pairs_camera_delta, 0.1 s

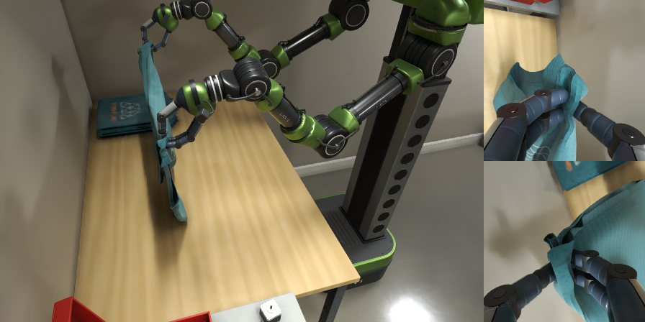R -334 -412 1219, -62 73 29, 78 53 34, 2, tips 0 -10 144, 12 9 148, -12 10 146. L -170 -49 791, -62 73 29, -76 -46 -46, 0, tips 0 12 145, 12 -4 147, -12 -5 146. Base. Camera 1716, 1 -77 -64

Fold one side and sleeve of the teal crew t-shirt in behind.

R: position x=-12 y=-19 z=-19 rotation rx=-1.0 ry=-1.2 rz=+1.5 grip=-2 thumb thumb_x=+0 thumb_y=+30 thumb_z=-19 index index_x=+0 index_y=-30 index_z=-17 middle middle_x=+0 middle_y=-26 middle_z=-14 | L: position x=-12 y=-19 z=-20 rotation rx=-1.0 ry=-1.3 rz=+1.5 thumb thumb_x=+0 thumb_y=-33 thumb_z=-22 index index_x=+0 index_y=+27 index_z=-16 middle middle_x=+0 middle_y=+27 middle_z=-16 | base forward=+0 left=+0 turn_left=+0.0
